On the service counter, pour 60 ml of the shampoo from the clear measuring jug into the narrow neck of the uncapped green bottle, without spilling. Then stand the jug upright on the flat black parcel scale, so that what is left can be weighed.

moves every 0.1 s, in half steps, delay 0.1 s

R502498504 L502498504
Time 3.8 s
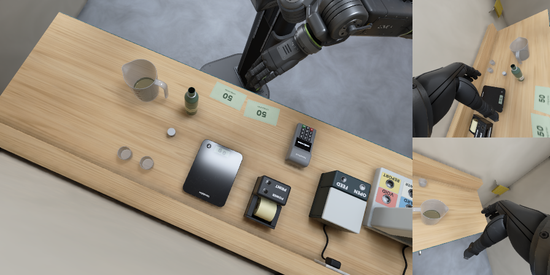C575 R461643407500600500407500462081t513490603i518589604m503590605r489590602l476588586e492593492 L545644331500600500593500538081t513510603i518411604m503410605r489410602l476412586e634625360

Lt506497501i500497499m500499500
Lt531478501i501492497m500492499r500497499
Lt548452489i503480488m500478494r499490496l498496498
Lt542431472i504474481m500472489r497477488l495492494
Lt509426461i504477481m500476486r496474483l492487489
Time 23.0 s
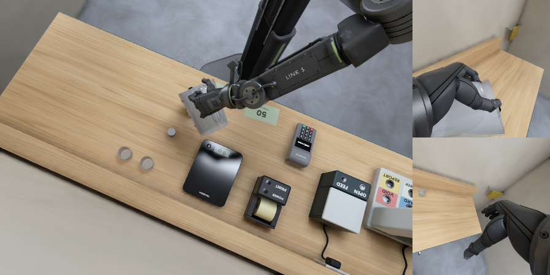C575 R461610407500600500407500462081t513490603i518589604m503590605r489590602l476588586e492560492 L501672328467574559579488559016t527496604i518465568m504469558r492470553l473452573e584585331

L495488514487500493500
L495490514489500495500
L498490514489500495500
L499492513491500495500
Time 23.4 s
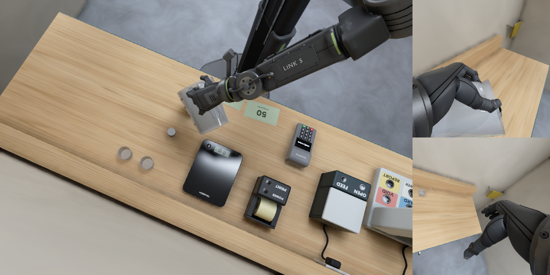C575 R461610407500600500407500462081t513490603i518589604m503590605r489590602l476588586e492560492 L500671330470578554579489560016t527496603i518465568m504469558r492470553l473452573e584583333

L499492510493500496500
L500494508494500497500
hold
hold
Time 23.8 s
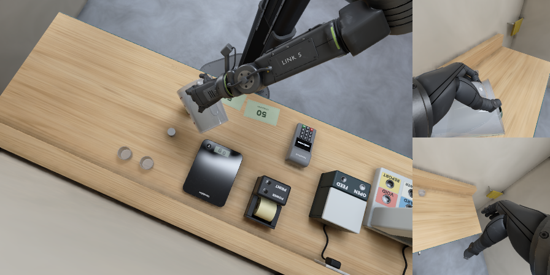C575 R461610407500600500407500462081t513490603i518589604m503590605r489590602l476588586e492560492 L500671331471581551579490561017t527496603i518465568m504469558r492470553l473452573e583582333

hold
hold
hold
hold
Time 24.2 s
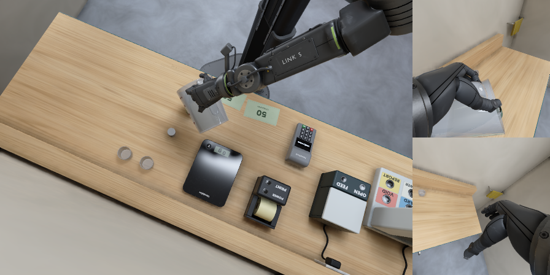C575 R461610407500600500407500462081t513490603i518589604m503590605r489590602l476588586e492560492 L500671331471581551579490561017t527496604i518465568m504469558r492470554l473452573e584582333

hold
hold
hold
hold
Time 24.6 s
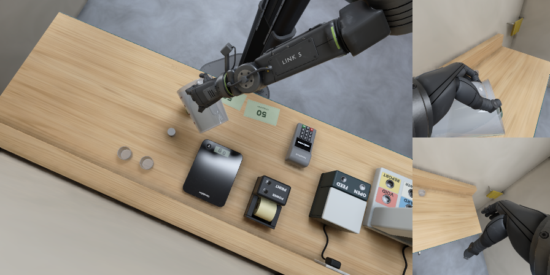C575 R461610407500600500407500462081t513490603i518589604m503590605r489590602l476588586e492560492 L500671331471581551579490561017t527496603i518465568m504469558r492470554l473452573e584582333

hold
hold
hold
hold
